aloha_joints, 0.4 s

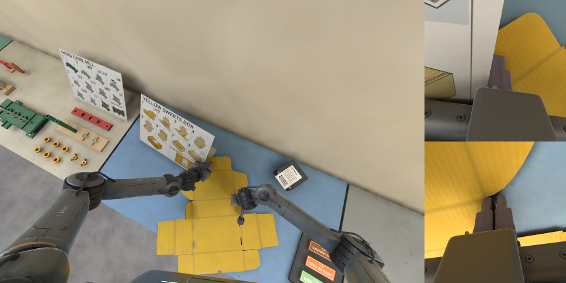R joints 14 32 -63 93 -51 -56 107, 265 -121 25, 2 4 -100, 9 -99 -4, 6. L joints 37 29 -105 82 15 -28 67, 431 42 46, 57 -41 -71, -54 -84 5, 0. Torso joints 717. Base. Camera 216 6 944, 36 4 -93, 10 -99 0
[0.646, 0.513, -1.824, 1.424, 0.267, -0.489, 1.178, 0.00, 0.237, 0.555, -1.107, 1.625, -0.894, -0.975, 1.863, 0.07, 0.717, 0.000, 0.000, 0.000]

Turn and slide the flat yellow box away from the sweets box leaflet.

[0.656, 0.533, -1.828, 1.401, 0.258, -0.436, 1.179, 0.00, 0.229, 0.568, -1.116, 1.625, -0.917, -1.002, 1.869, 0.00, 0.717, 0.000, 0.000, 0.000]
